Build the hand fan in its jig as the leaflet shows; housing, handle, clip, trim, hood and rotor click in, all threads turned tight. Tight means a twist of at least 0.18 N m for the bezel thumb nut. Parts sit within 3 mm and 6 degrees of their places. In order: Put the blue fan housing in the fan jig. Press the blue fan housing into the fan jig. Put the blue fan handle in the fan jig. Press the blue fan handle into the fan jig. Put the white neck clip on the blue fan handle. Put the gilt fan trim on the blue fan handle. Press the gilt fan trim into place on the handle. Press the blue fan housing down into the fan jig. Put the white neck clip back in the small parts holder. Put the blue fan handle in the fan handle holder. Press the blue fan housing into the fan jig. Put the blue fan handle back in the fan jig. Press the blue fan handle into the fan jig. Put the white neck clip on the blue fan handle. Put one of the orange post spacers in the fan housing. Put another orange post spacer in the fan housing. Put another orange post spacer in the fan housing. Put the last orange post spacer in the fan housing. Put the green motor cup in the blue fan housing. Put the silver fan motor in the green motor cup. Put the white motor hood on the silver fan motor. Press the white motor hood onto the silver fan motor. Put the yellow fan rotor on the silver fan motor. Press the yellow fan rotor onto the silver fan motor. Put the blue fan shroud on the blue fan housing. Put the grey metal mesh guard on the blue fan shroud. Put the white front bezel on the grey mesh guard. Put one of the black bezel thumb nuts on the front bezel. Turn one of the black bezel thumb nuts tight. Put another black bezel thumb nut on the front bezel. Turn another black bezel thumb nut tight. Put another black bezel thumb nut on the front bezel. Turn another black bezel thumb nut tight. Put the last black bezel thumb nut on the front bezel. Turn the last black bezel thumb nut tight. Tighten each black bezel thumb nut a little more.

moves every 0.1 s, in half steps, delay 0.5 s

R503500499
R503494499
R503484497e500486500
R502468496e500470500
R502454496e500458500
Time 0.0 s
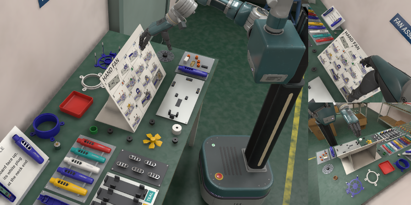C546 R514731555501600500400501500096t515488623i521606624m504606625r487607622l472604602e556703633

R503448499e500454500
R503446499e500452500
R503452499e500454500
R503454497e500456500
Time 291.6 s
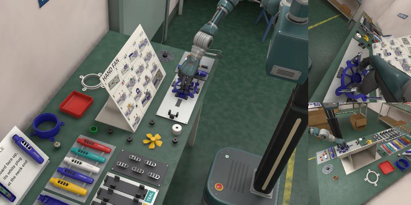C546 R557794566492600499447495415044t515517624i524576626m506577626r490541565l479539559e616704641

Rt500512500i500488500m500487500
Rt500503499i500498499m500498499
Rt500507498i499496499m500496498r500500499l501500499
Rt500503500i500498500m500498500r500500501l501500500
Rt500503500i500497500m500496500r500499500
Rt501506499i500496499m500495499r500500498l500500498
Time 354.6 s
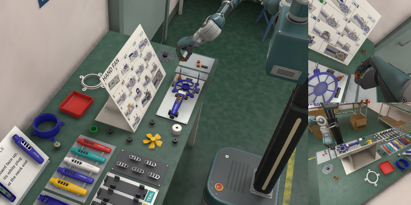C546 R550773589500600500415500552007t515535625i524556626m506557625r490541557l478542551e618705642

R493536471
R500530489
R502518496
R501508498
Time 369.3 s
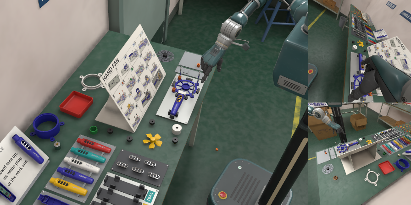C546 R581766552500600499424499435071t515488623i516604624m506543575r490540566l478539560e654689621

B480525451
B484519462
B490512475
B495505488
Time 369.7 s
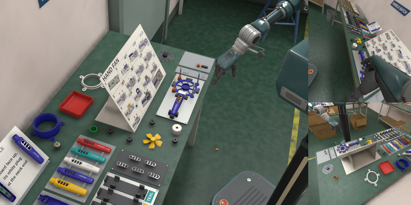C546 R594766546500600499411500454071t515488623i516604624m506543575r490540566l478539560e681690597

hold
hold
hold
hold
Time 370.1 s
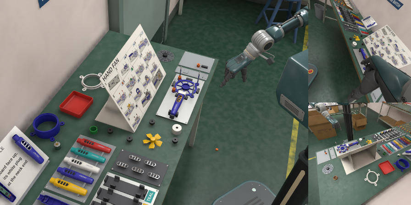C546 R603766541500600499405500468071t515488623i516604624m506543575r490540566l478539560e696690578

hold
hold
hold
R505506509501510503500t500502501i500498501
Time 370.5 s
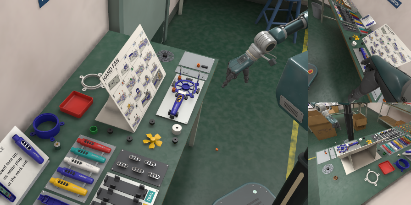C546 R604767541500600499405499470071t515488623i516604624m506543575r490540566l478539560e699689575

R510512522502522505500t500507501i500493501
R517518531503530508500t500512501i500488501
R521520537502536510500t500514501i500487500
R522522540502538512500i500488500
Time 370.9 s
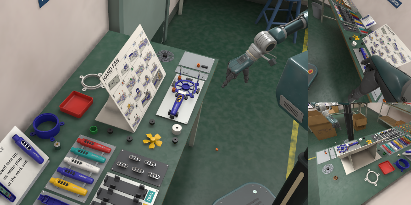C546 R604766540500600499405500470071t515488623i516604624m506543575r490540566l478539560e698689576

R522522540502538512500i500488500
R520524539502538512500t499503498i499488500
R520524541502540512500t499508499i499488500
R520524541502540512500t500511500i500489500
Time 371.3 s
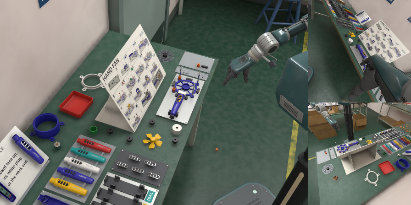C546 R606769544497600501402497482062t515493624i516596626m506543575r490540566l478539560e704693574

R520522539501538513500t500511500i500495500
R522522540498538514500t500511500i500496500
R522522542498538514500t500510500
R522522542497538512500t501501500i501494499m500500499
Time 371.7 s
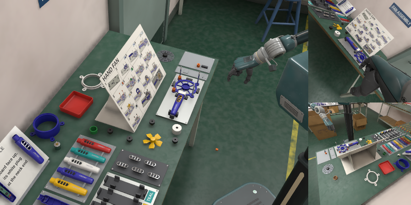C546 R611773553489599503401489509043t515505625i515580625m506543575r490540566l478539560e716702568

R520522541496538514500t501500500i500499500m499500500
R520522541496538514500t500500499i500499500e517520481
R520524539496536516500t500506499i500497499m500500499r500500499l501500499e511518483
R520522539494536515500t500502500i500501500m501500500r499500500l501500500
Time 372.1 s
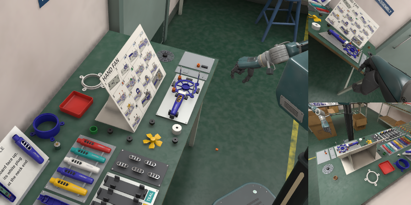C546 R615778562482598507409480536025t515517624i515571626m507543575r490540566l478539560e724710562

R522524540494536515500t500501500i500499500
R520522541494538515500t500504499i500496499m500500499r500501499l500500499
R520522541494538515500t500501500i500501500m499500500r500500501l500499500
R520522539491536516500r500500501
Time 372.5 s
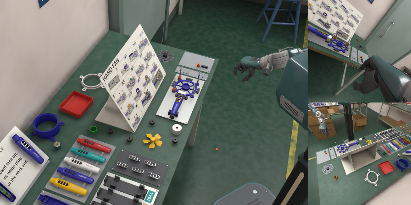C546 R619783571475596510424474560020t515521624i515568625m506543574r490540566l478539560e728715557

R522522540491536516500i499504501r500500501l500500501
R522522542491536516500
R520522541489534517500
R520524539489534517500e495512496
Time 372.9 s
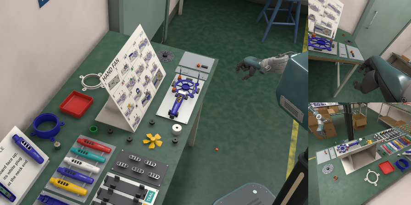C546 R624788580468594513446470578016t515524624i516566625m507543574r490540565l479539559e730720554

R522524540489534517500
R522522542489534517500
R520522541487534516500
R520522539487534516500
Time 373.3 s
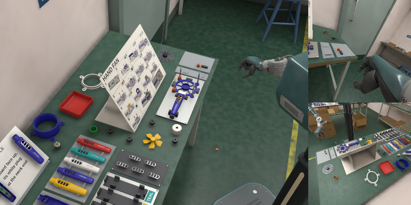C546 R628793589461591517471471591017t515525624i515569625m506543574r490540566l478539560e730724552

R522522540486532518500
R522522540486532518500
R520520539486532518500
R517518533487526514500
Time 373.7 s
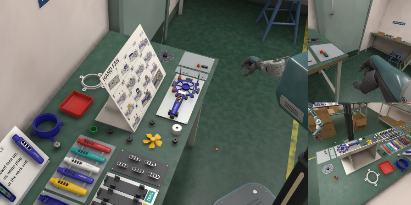C546 R632797598454587519498477597017t515525624i515569625m506543574r490540566l478539560e729727551

R513514525489520511500
R508508516492514508500e495498507
R505504509496508505500
hold
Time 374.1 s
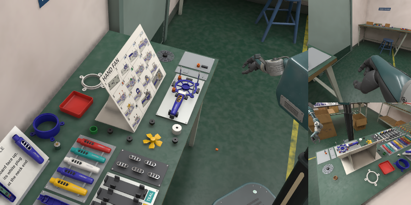C546 R637802607448583522523488597017t515525624i515569625m506543574r490540566l478539560e727730550

hold
hold
hold
hold
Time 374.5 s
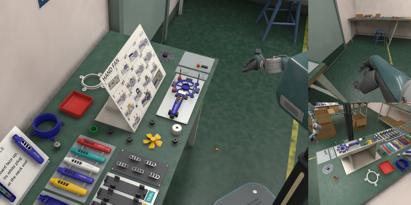C546 R640805613444580524538499592017t515525624i515569625m506543574r490540566l478539560e725732550

hold
R498498499
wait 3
R499500497
R499506497e501508498
R501514498e501516498
R501522498e503524499
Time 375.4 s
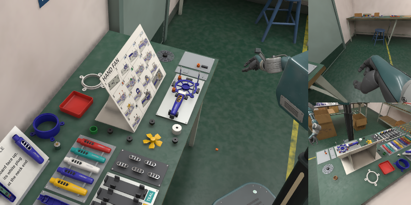C546 R640806614444579524539500592017t515525624i515569625m506543574r490540566l478539560e725732550

R499528497e502530501
R499536497e502538501
R499542497e500544500
R501550498e498548499
R499554497e496550498
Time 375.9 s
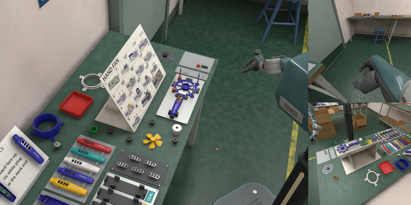C546 R640808614444579524539500592017t515525624i515569625m506543574r490540566l478539560e725734550

R499550497e498548499
R499546497e498548499
R501542498e500546500
R501542498e500544500
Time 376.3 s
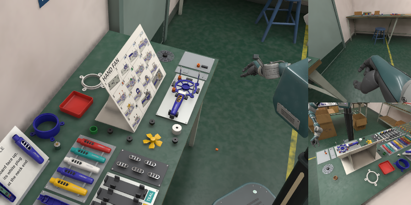C546 R640816614444579524539500592017t515525624i515569625m506543574r490540566l478539560e725741550

R500540500e500542500
R498542499e500542500
R499540497e500542500
R499538497e502542501
